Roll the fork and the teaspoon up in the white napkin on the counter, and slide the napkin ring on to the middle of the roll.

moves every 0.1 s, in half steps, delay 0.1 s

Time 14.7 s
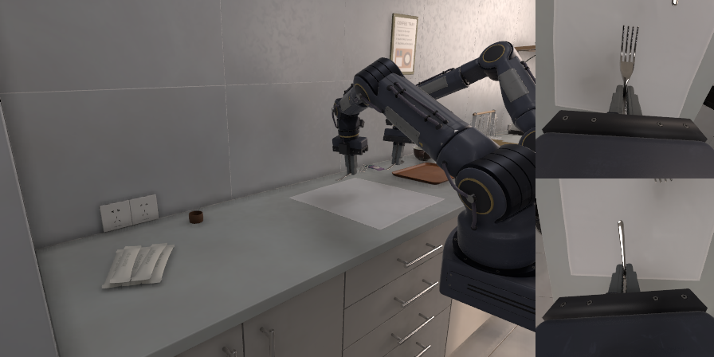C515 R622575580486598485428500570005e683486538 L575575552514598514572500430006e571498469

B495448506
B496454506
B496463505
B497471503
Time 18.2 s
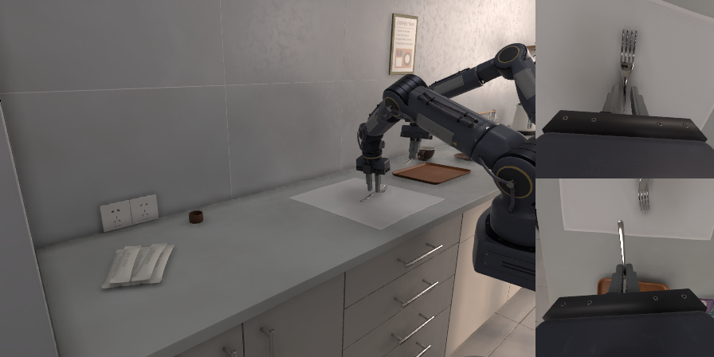C515 R642575596486598485427500568005e701486554 L596594567514598514573500431020e589504485

L482448427497504503500
R498498495 L477480405495506504500
R481502482 L475500395494506505500
R463506466 L476506397494506505500
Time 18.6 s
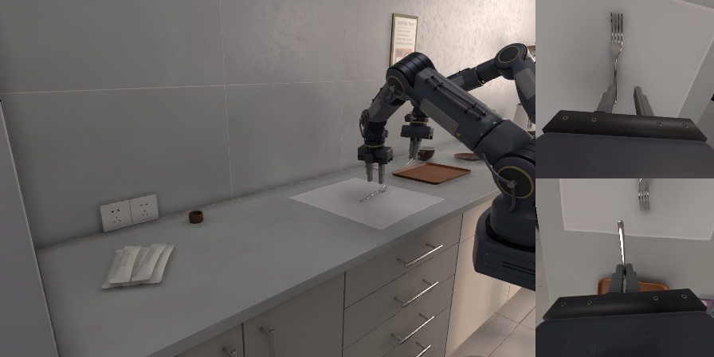C515 R641575595486598485427500568005e700485554 L592586551511599512571501429032e585491473

R439512448 L474508393494506507500
R425514435 L476506397494506507500
R418516429 L476506397494506505500
R418516429 L476506397494506505500
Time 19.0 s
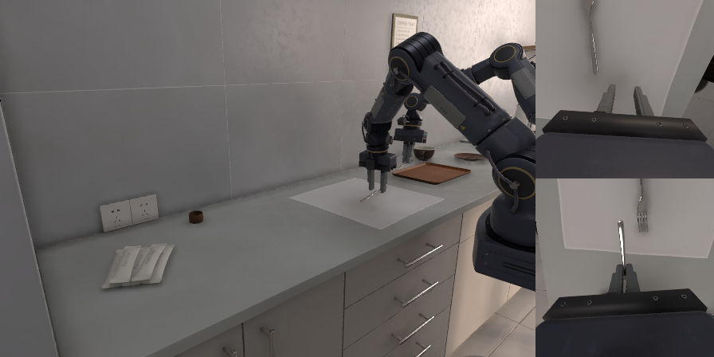C515 R628578584487598485427500568005e693485553 L587587530507599508567501426032e583482460

R416516426 L474506393492504506500
R416516426 L475506395493504508500
R418518429 L477506401494506507500
R418522429 L478506407494506505500
